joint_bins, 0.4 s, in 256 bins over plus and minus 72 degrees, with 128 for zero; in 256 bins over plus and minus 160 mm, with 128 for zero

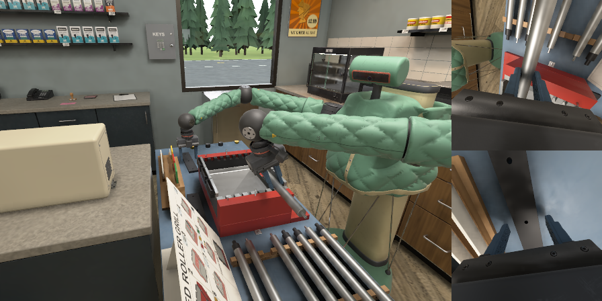R joints 102 47 -108 85 -81 81 -58, 891 -350 33, 0 1 -100, -100 -7 0, 70. L joints 123 50 -115 101 125 -102 -43, 704 300 215, -37 1 -93, 93 0 -37, 24. Torso joints 492. Base. Camera 1038 898 613, -26 -88 -40, -96 28 0

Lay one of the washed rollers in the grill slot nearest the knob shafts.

128 128 128 128 128 128 128 162 121 111 130 127 151 127 142 0 128 128 128 128
